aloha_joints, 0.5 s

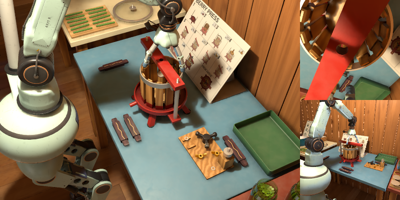R joints 13 12 105 4 57 -11, 424 -87 257, -2 3 -100, 100 -7 -3, 142, tips 0 -82 147, 71 41 147, -71 41 147. Torso joints 253. Base. Camera -53 -998 1136, 28 62 -73, 91 -42 -1
[0.218, 0.203, 1.825, 0.073, 0.992, -0.188, 1.00, 0.000, -0.082, 0.147, 0.071, 0.041, 0.147, -0.071, 0.041, 0.147, 0.253, 0.000, 0.000, 0.000]

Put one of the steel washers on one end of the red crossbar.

[0.353, 0.231, 1.739, 0.088, 1.055, -0.330, 0.85, 0.000, -0.067, 0.146, 0.057, 0.033, 0.146, -0.058, 0.033, 0.147, 0.253, 0.000, 0.000, 0.000]
